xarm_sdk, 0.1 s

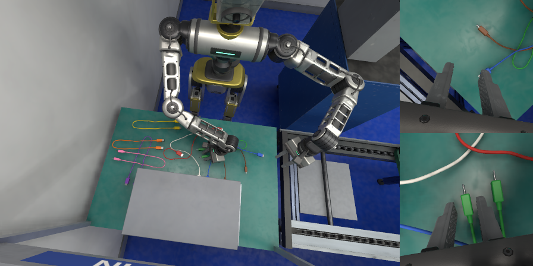R 432 -8 19, 12 -45 -88, -94 -33 3, 27. L 444 314 191, 19 -28 -94, -82 -57 0, 34. Base. Camera 667 -42 971, -35 -1 -94, -14 99 4
right.set_servo_cartesian([432.3, -8.5, 19.5, 177.8, -27.8, -70.0])
right.set_gripper_position(207)
left.set_servo_cartesian([444.0, 314.0, 190.8, 179.9, -20.0, -55.1])
left.set_gripper_position(262)
base.move(0.0, 0.0, 0.0)

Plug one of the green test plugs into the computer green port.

right.set_servo_cartesian([432.3, -8.4, 19.6, 177.8, -27.8, -70.0])
right.set_gripper_position(0)
left.set_servo_cartesian([444.0, 314.0, 190.7, 179.9, -20.0, -55.1])
